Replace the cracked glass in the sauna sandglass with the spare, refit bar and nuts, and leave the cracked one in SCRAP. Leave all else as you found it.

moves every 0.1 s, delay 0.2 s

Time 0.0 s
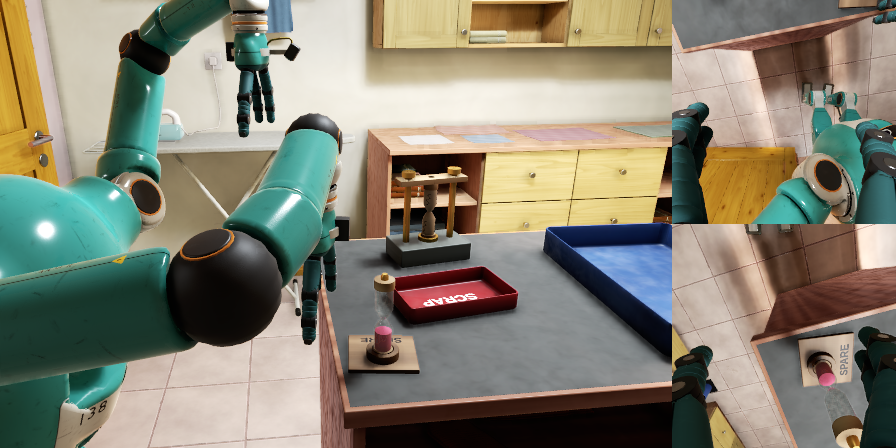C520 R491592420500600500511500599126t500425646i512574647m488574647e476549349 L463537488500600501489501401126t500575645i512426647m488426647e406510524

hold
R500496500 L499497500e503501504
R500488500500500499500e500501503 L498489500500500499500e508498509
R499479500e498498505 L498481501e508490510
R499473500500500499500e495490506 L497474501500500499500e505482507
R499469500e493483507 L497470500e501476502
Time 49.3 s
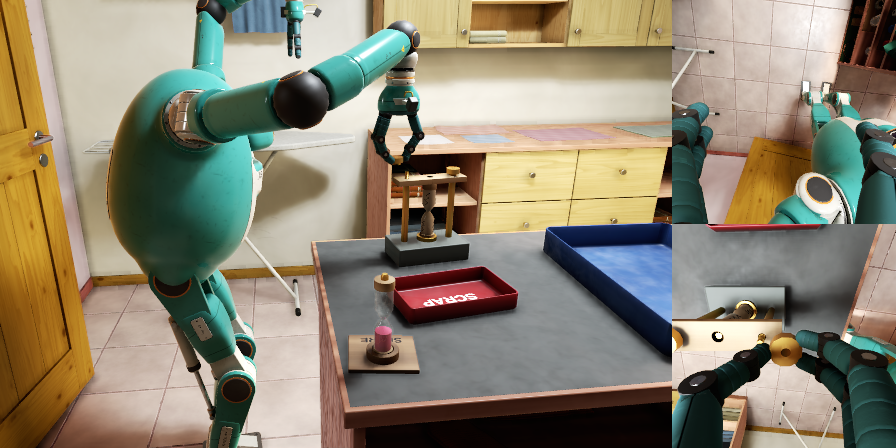C520 R529564530500600500402500478019t500481645i512518646m488517646e484527478 L468515686500600501517501401126t500575645i512426647m488426647e401484704

R480551490501553500500
R489556494501553500500
R495559496500554500500
R499559498500554500500
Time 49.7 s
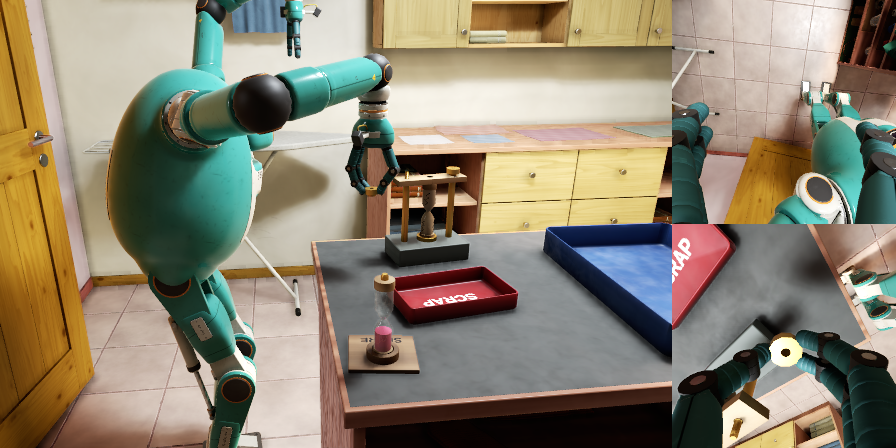C520 R517585523500600501420500560019t500481645i512518646m488517646e469528466 L468515686500600501517501401126t500575645i512426647m488426647e401484704

R500558500500553500500
R500555500500549500500
R500545500500539500500
R500533500500527499500
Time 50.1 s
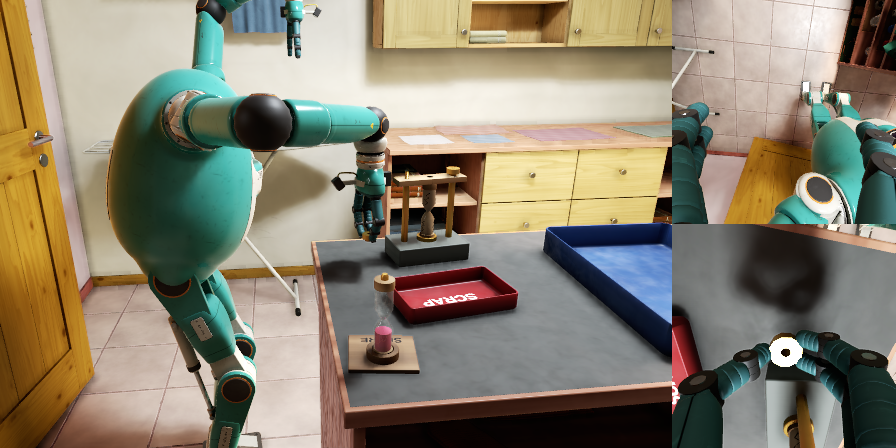C520 R516609523500600500484500599019t500481645i512518646m488517646e471537466 L468515685500600501517501401126t500575645i512426647m488426647e401484704

R500521500500514499500
R500513500e502502501
R500506500
hold
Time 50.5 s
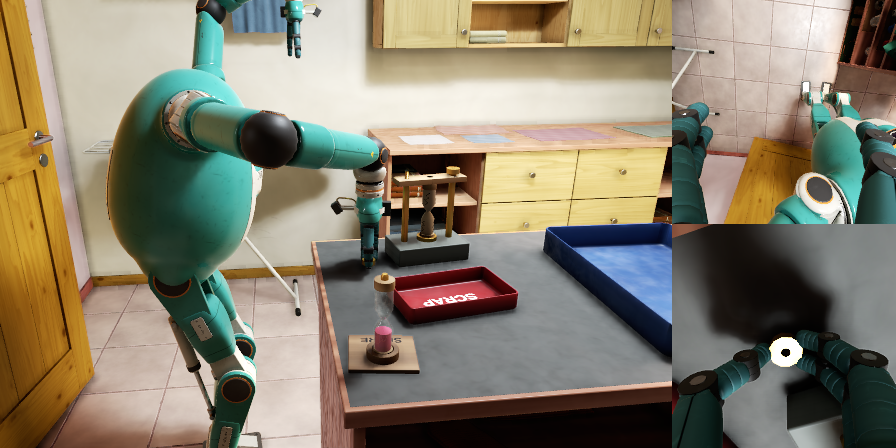C520 R516620523500600500509500600019t500481645i512518646m488517646e472541466 L468515685500600501517501401126t500575645i512426647m488426647e401484704

hold
R501502500
Rt500512495i500492498
hold
Rt500509496i500494498m500495498
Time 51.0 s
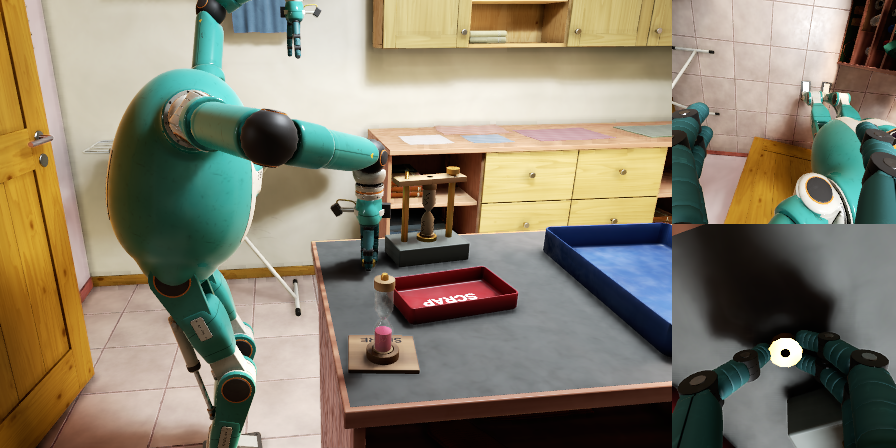C520 R516620523500600500509500600019t500481645i512518646m488517646e472541466 L468515686500600501517501401126t500575645i512426647m488426647e401484704

Rt500503499i500498499m500498499
R500501500t500499500i500501500m500501500
Rt500498500i500502500m500502500
R501499499t500497500i500504500m500504500
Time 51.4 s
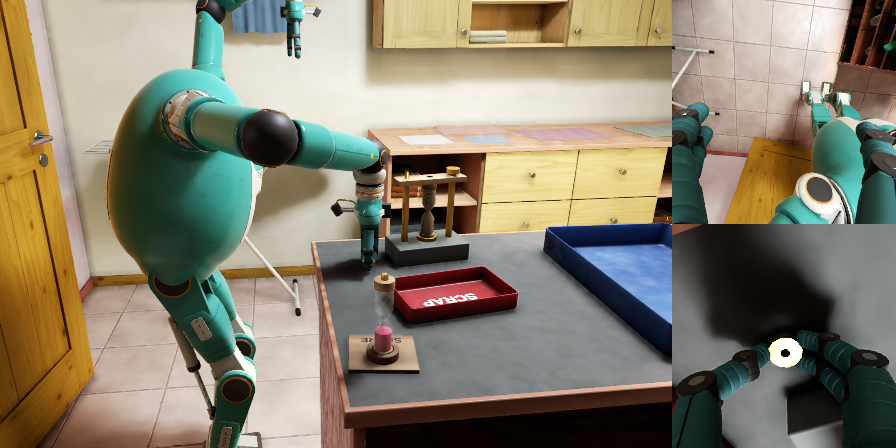C520 R516620523500600500509500600020t500480645i512518646m488517646e472541466 L468515686500600501517501401126t500575645i512426647m488426647e401484704

R501492499t500496500i500505500m500505500
R500481500t500492501i500509501m500510501
R499469501t500494501i500507501
R499460501i500504501m500505501
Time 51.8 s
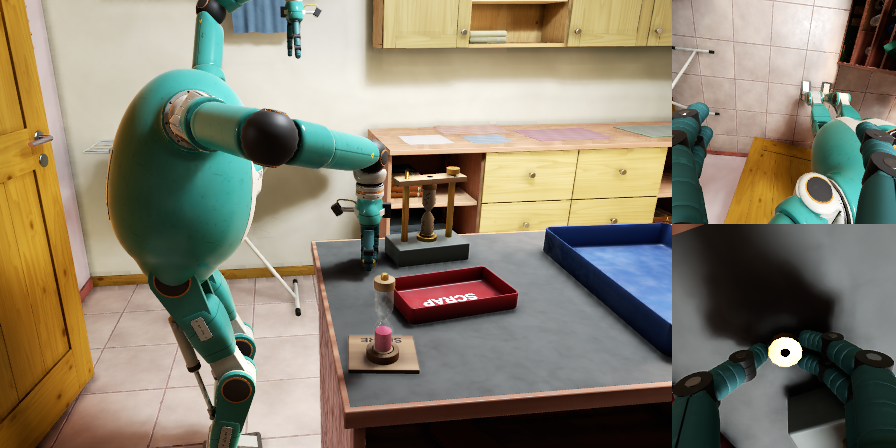C520 R516618523500600500509500600028t500476645i512523646m488521646e471539466 L468515685500600501517501401126t500575645i512426647m488426647e401484704

R500451500m500502500
R500446500
R500446500501503501500
R499451500501510501500
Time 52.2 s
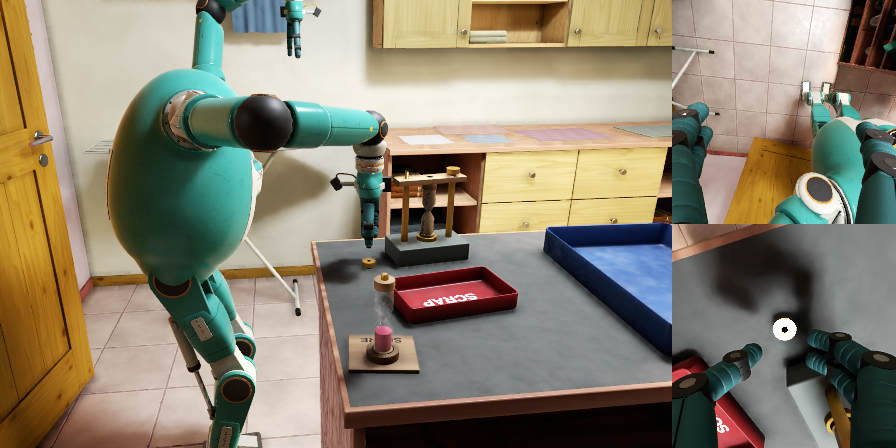C520 R516600523501600500509500600039t500471646i512528647m488528647e469531465 L468515685500600501517501401126t500575645i512426647m488426647e401484704

R500456500500528500500
R501460500500546500500
R504463502500554500500
R508466503500555500500e511490509
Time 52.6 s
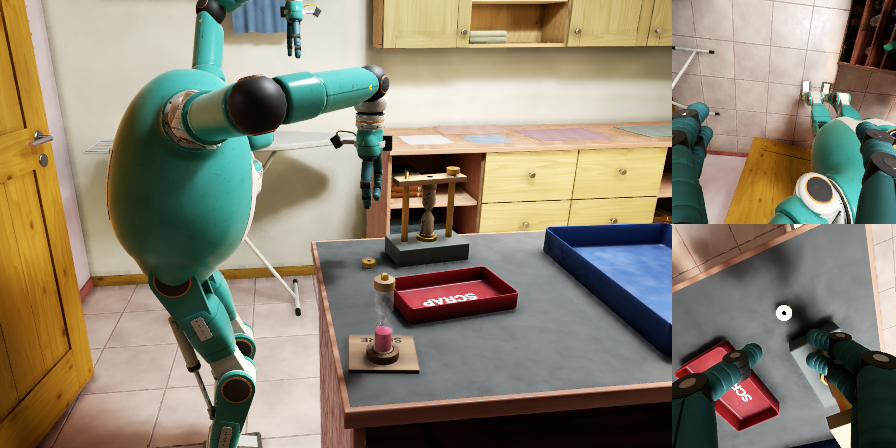C520 R516581523501600500528500596039t500471646i512528647m488528646e468527466 L468515685500600501517501401126t500575645i512426647m488426647e401484704

R516469506500556500500
R523474508501556500500
R529482511501556500500
R533490512500556500500
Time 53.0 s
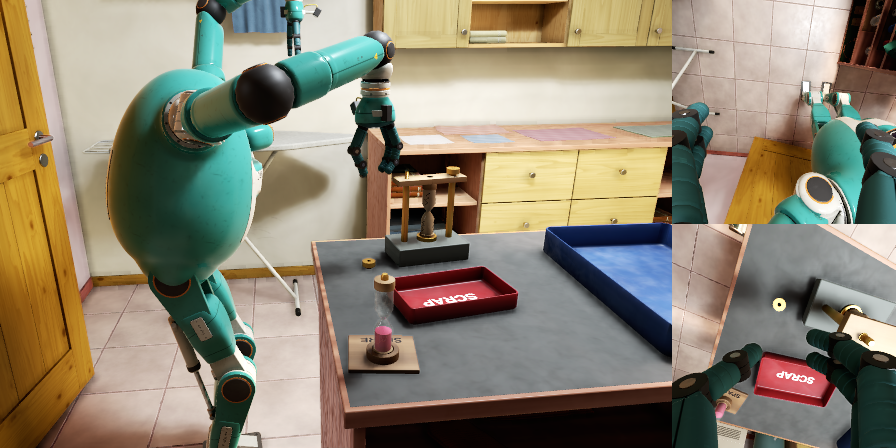C520 R521565525501600500593500537039t500471646i512528647m488528646e475523471 L468515685500600501517501401126t500575645i512426647m488426647e401484704

R535495512500556500500
R535499512500555500500e524497523
R535500512500555500500
R535500513500555500500
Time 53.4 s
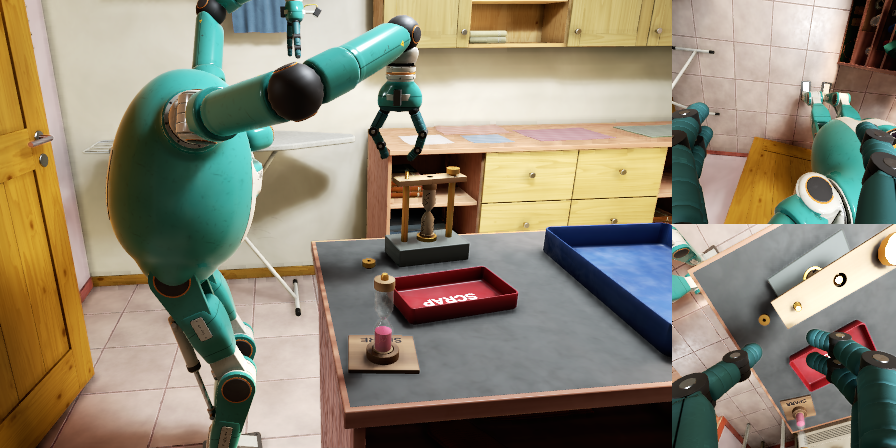C520 R535561530500600500590500456039t500471646i512528647m488528646e486523481 L468515686500600501517501401126t500575645i512426647m488426647e401484704

R536501513500556500500
R536500513500556499500
R535500512499555499500
R533500512499553499500
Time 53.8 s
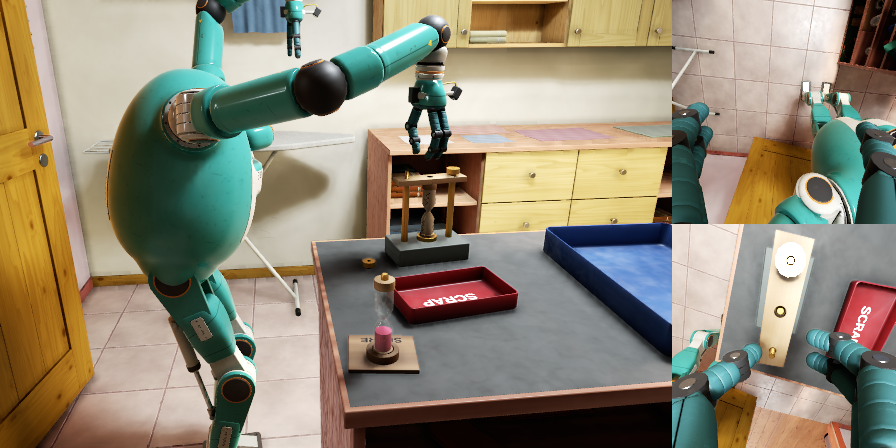C520 R549561536499600500539501408039t500471646i512528647m488528646e494523490 L468515685500600501517501401126t500575645i512426647m488426647e401484703

R527500510500544499500e514496528
R520500508500533500500e509496522
R511500503500517500500
hold
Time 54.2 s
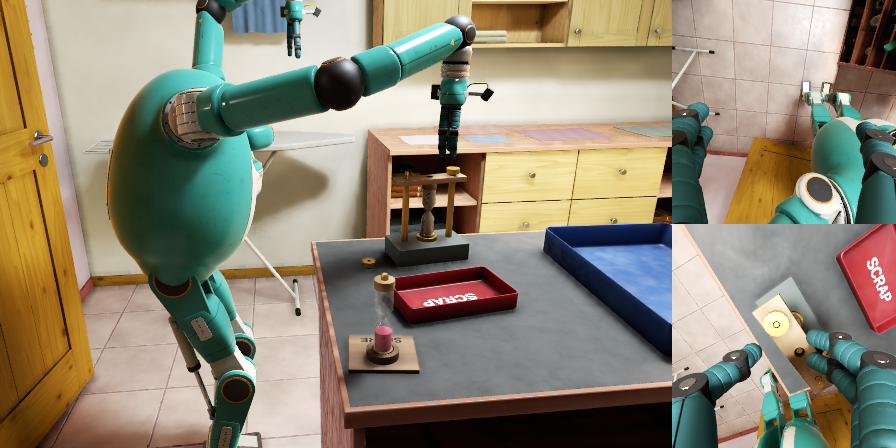C520 R563561541499600500460500408039t500471646i512528647m488528646e502522506 L468515686500600501517501401126t500575645i512426647m488426647e401484703

R500499500500501499500
R499499500500500499500
hold
hold
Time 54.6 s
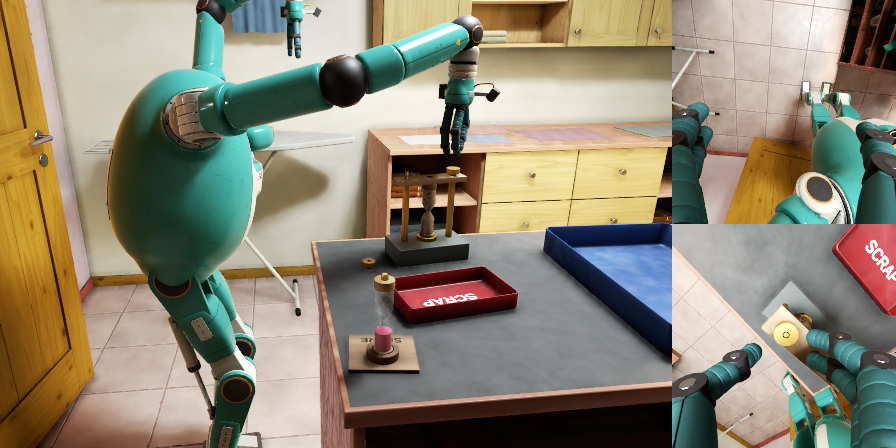C520 R565561542499600500451500413039t500471646i512528647m488528646e502522507 L468515685500600501517501401126t500575645i512426647m488426647e401484704

R500509501500504500500t500502500i500497500m500497500
R500517501500508500500t500505499i500496499
R500522500500510500500t500502500i500498500
R501522500500510500500t500505499i500496499m500497499
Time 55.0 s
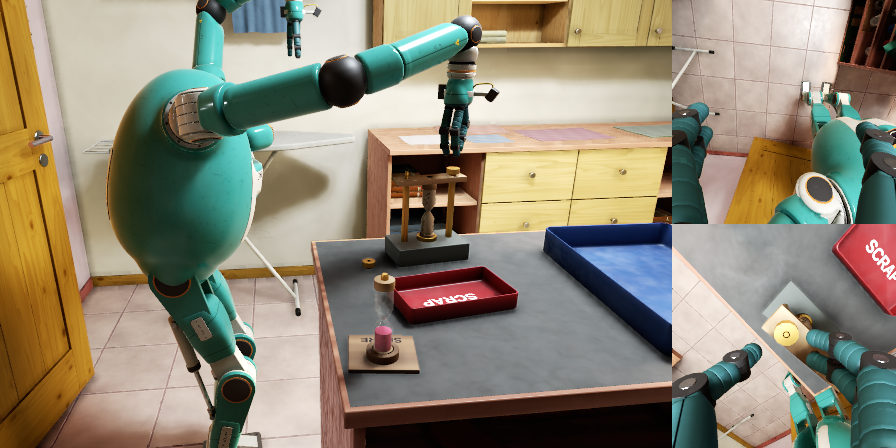C520 R565563542500600500448500415037t500472646i512527647m488527646e502523506 L468515686500600501517501401126t500575645i512426647m488426647e401484704

R501519500500507500500t500499500i500500501m500499500
R500514500t500499500i500501500
R499507500i500501500
Rm500501500
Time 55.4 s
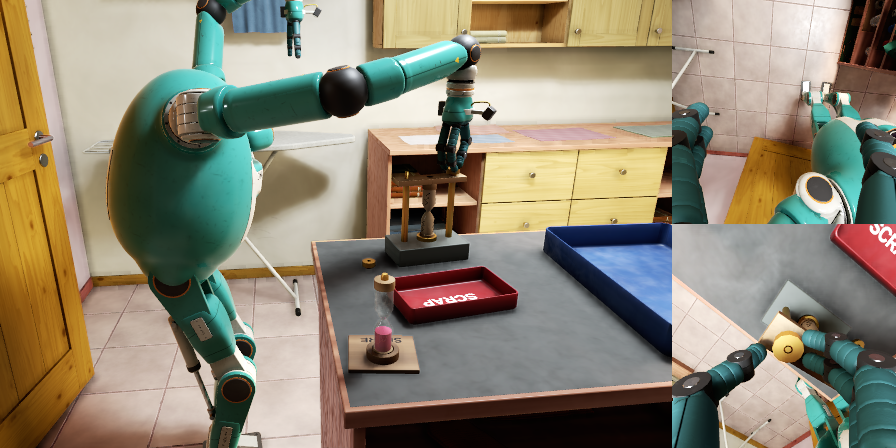C520 R565571542500600500438500421032t500475645i512524647m488524646e502527504 L468515685500600501517501401126t500575645i512426647m488426647e401484704

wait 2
Rt500504500i500495500m500496500
R500499500500499500500
R500499500500498500500t500505500m500496500
R500499500500496500500t500504500i500495500m500496500
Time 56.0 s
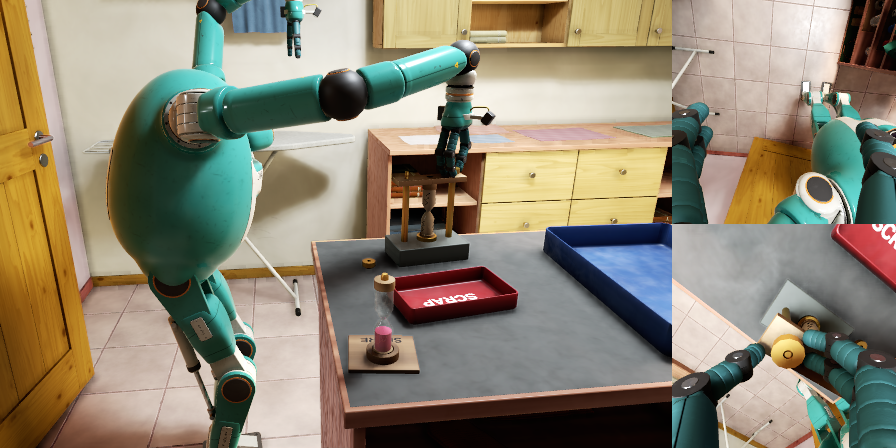C520 R565573542500600500438500421030t500476645i512523646m488524646e502528504 L468515685500600501517501401126t500575645i512426647m488426647e401484704

R500500500500490500500t500504500i500495500m500495500
R500500501500481500500t500502499i500498499m500498499
R500500501500471500500t500512495i500490496m500491497
R500500501500461500500t500522490i500483493m500483494
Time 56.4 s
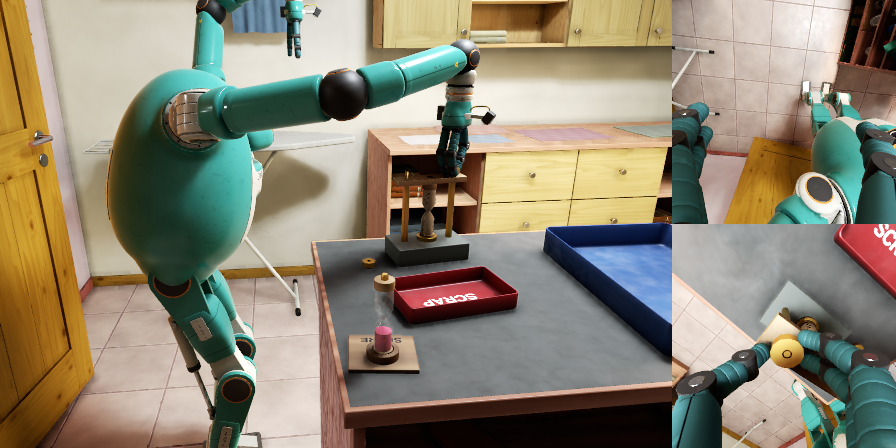C520 R565572542500600500447500415023t500480645i512520647m488520647e502528504 L468515685500600501517501401126t500575645i512426647m488426647e401484704

R500500500500455500500t500524488i500480492m500481492
R500499500500454500500t500524489i500479492m500479492
R499499500500454500500i500480492
R499499500500454500500t500523489
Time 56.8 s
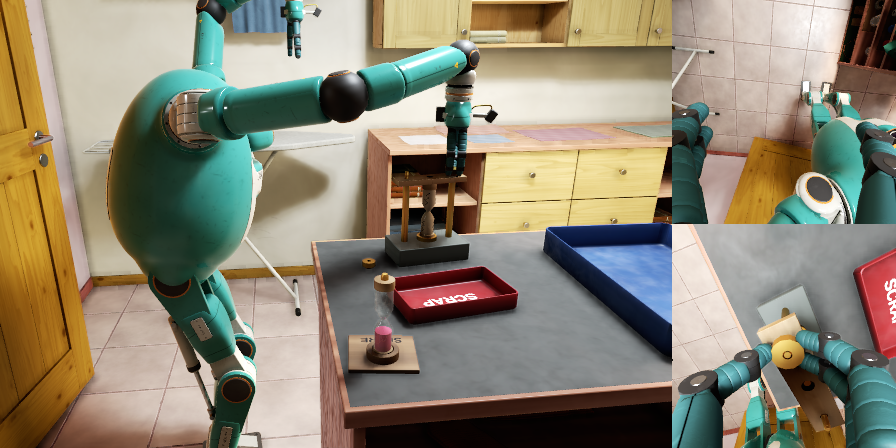C520 R565572542500600500494500400019t500482644i512518646m488520646e503528504 L468515685500600501517501401126t500575645i512426647m488426647e401484704

R500499500500454500500i500482493m500480493
R500499500500454500500
R500499499500454500500
R500499499500454500500t500522490i500483493m500481493
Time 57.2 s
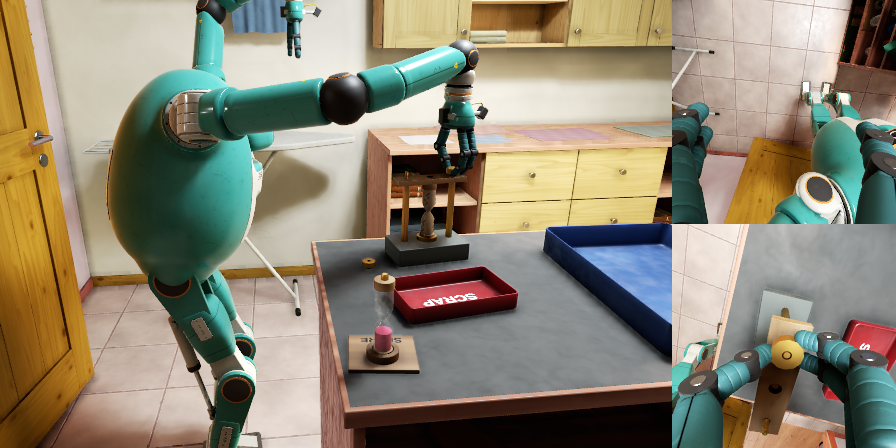C520 R564572542500600499565500424019t500482644i512517646m488519646e503530504 L468515685500600501517501401126t500575645i512426647m488426647e401484704

R500499499500453500500
R500499499500454500500
R500500499500454500500
R500500499500454500500t500521491i500484494m500482493
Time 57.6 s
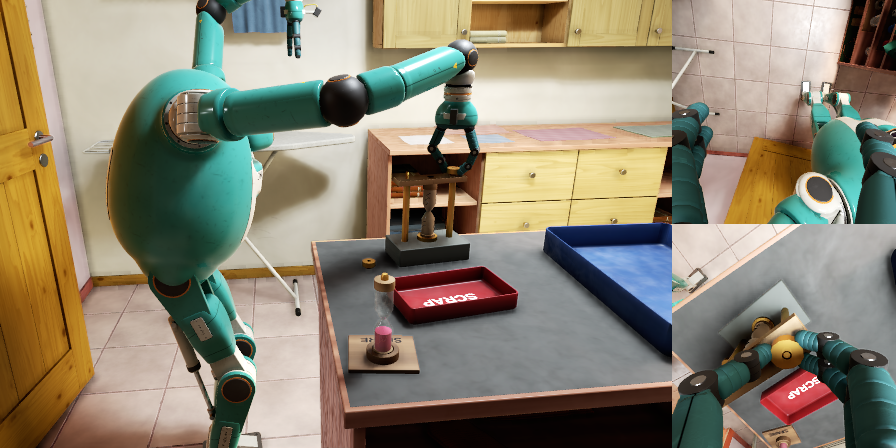C520 R564572542500600499598500482019t500482644i512517646m488519646e503531503 L468515685500600501517501401126t500575645i512426647m488426647e401484704

R500499500500454500500
R500499500500454500500m500483493
R501500500500454500500
R501500500500454500500
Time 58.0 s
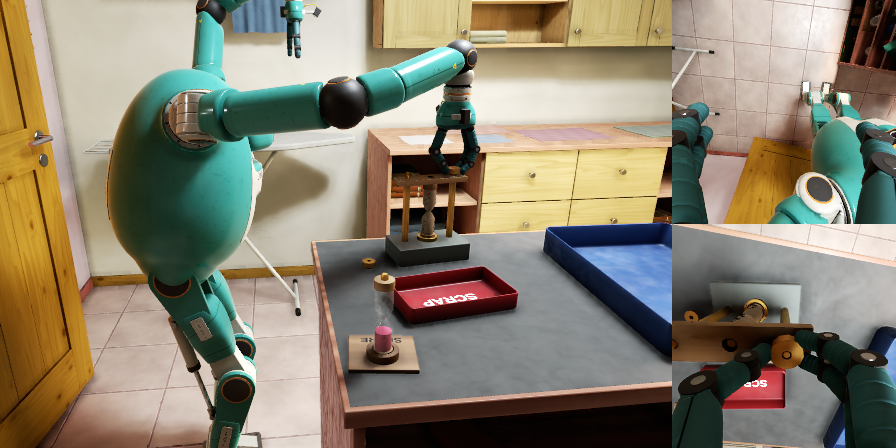C520 R564572542501600500588500548019t500482645i512517646m488519646e502531503 L468515685500600501517501401126t500575645i512426647m488426647e401484704

R501500500500454500500
R501500500500454500500
R501499500500454500500
R501499501499453500500
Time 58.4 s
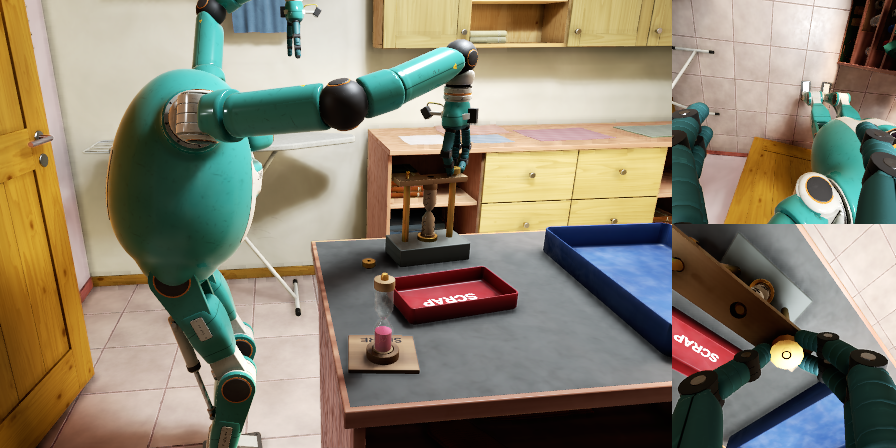C520 R564572541501600500546500589019t500482645i512517646m488519646e502532503 L468515685500600501517501401126t500575645i512426647m488426647e401484704

R501500501499453500500
R500500501500454500500
R500500500500454500500
R500500500499454500500
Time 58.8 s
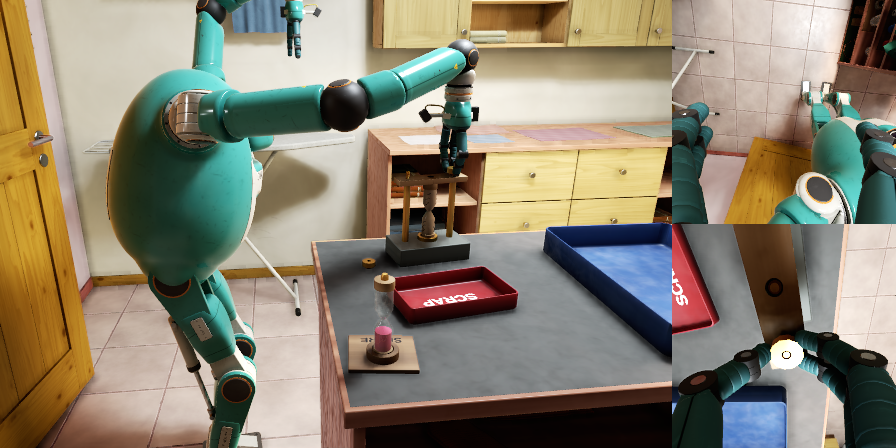C520 R565572541501600500471500596019t500482645i512517646m488519646e503533503 L468515685500600501517501401126t500575645i512426647m488426647e401484704

R500499501499454500500t500520491i500485495m500484494
R500499501500454500500
R500500501500453500500
R500500500500454500500
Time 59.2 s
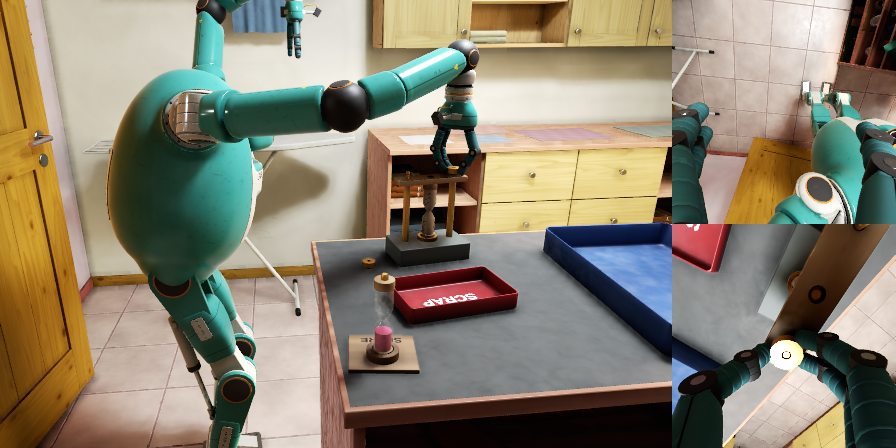C520 R565572542501600500418501557019t500482645i512517646m488519646e503533504 L468515686500600501517501401126t500575645i512426647m488426647e401484704

R500500501500454500500
R499500501500454500500
R499500500500461500500
R499500500500478500500
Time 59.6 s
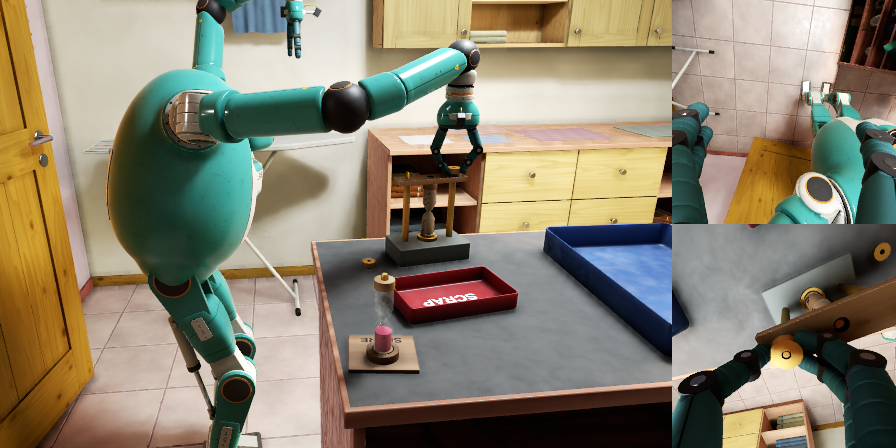C520 R565572542501600501400501501019t500482645i512517646m488519646e503533504 L468515685500600501517501401126t500575645i512426647m488426647e401484704

hold
hold
R500500500499501500500t500517493i500488495m500487495
R500499501499502500500t500507497i500495498m500494498
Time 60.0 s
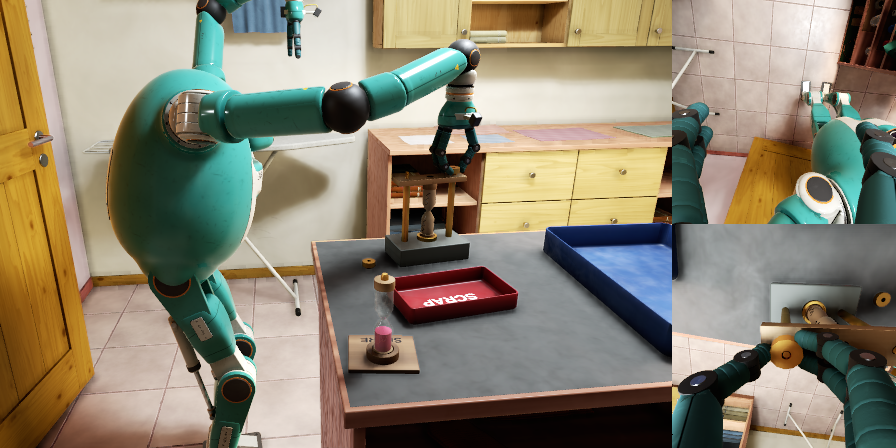C520 R565572542500600501406501465019t500482645i512517646m488519646e503534504 L468515686500600501517501401126t500575645i512426647m488426647e401484704

R500499501499504500500t500499500i500501500m500501500
R500500501500509500500t500498500i500502500m500502500
R500500501500527500500t500497500i500503500m500503500
R500500500500547500500t500497500i500503500m500503500e500498501
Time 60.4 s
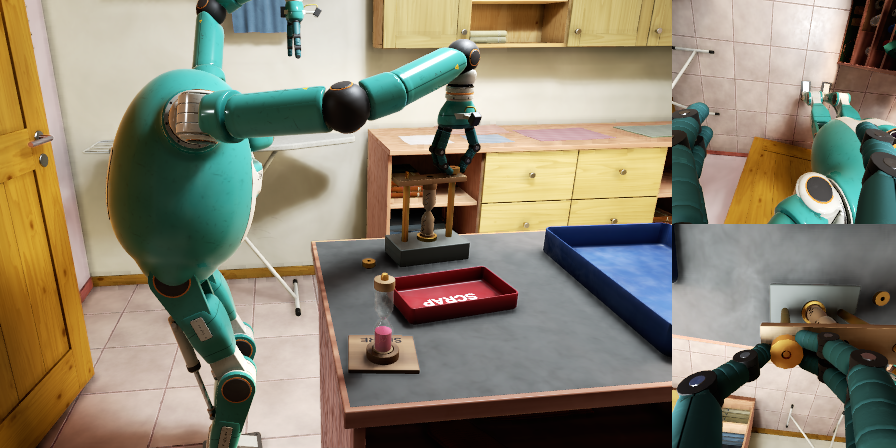C520 R565572542500600499405500469022t500480645i512519646m488520646e504533505 L468515685500600501517501401126t500575645i512426647m488426647e401484704

R500500500500557500500i500503500
R500499499500559500500m500501500
R500501499500559501500i500502500
R500500499500559500500t500499500i500502500
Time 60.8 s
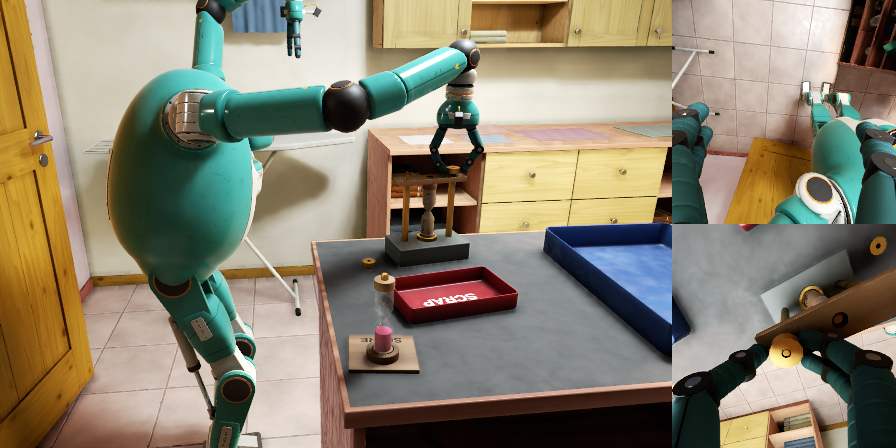C520 R565572542500600500407500536028t500477645i512522646m488524646e504533505 L468515685500600501517501401126t500575645i512426647m488426647e401484703

R499500500500559500500t500498500m500501500e499499498
R499500499500559500500
R499500500500559500500e498492497
R499500500500560500500
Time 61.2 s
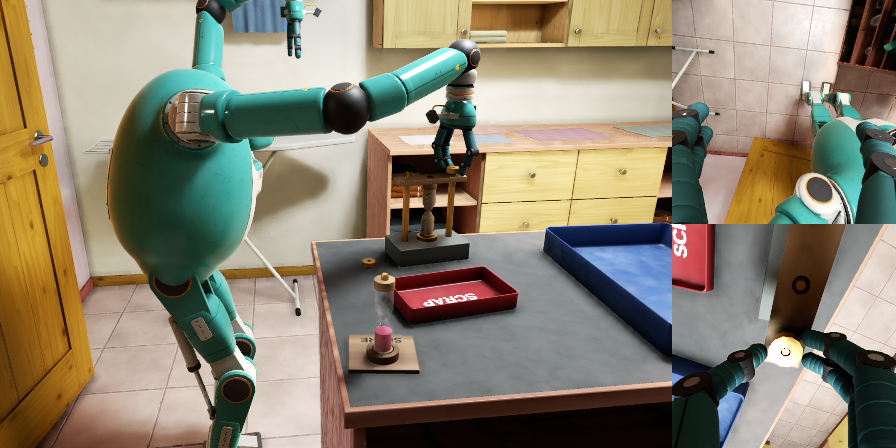C520 R565572542500600500467500594031t500476645i512524646m488524646e503534505 L468515685500600501517501401126t500575645i512426647m488426647e401484703

R499499500500559500500
R499500500500559500500
R500500500500559500500e499498499
R500500500500560500500
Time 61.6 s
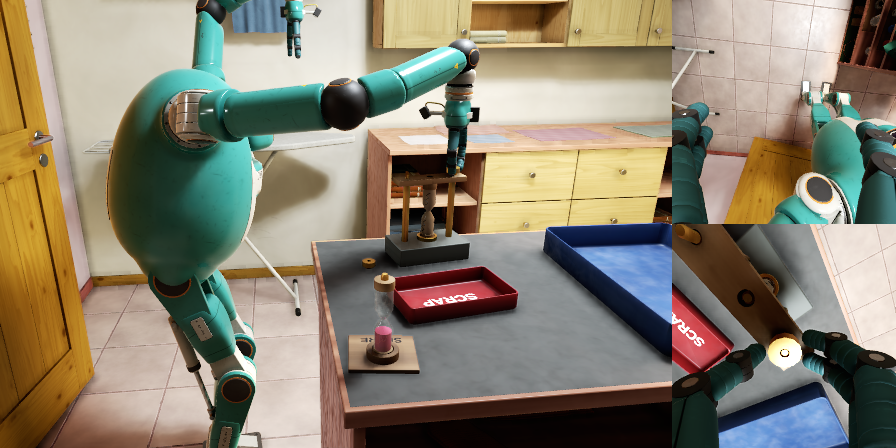C520 R565572542500600500542500591032t500475645i512524646m488524646e503532504 L468515686500600501517501401126t500575645i512426647m488426647e401484704

R500500501500559500500
R499501502501559500500
R500500501500559500500
R500499500500559500500e500497500
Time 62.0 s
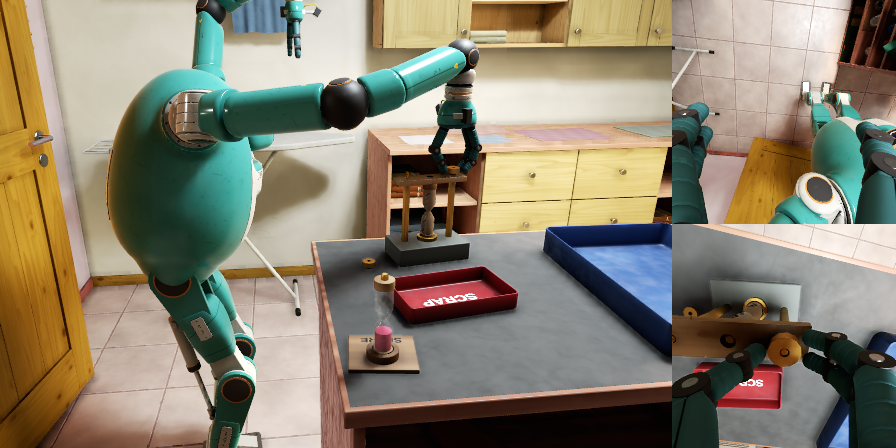C520 R564572542500600500599500516032t500475645i512524646m488524646e503532504 L468515685500600501517501401126t500575645i512426647m488426647e401484704

R500500501500559500500
R500500500500560500500
R501501501500559500500
R501500501500559500500
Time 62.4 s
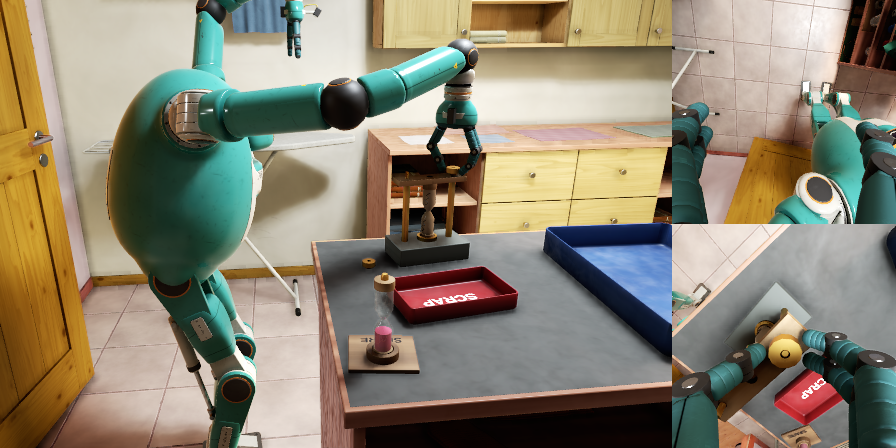C520 R564572543501600500582500443032t500475645i512524646m488524646e503532504 L468515685500600501517501401126t500575645i512426647m488426647e401484704

R501500500500559500500e500497501
R501500500500555500500
R501499500500535500500
R500500500500513500500
